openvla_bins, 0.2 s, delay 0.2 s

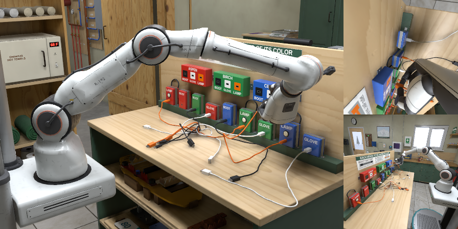R 337 -53 1365, -19 -26 95, 8 96 28, 0, tips 24 53 154, 26 81 157, 9 64 89, -15 61 80, -31 59 72. Base. Camera 570, -2 -95 -30

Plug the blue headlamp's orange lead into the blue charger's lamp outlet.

132 127 131 126 129 131 0 128 128 128 128 128 128 128 128 128 128 128 128 128 128 128 128 128 128
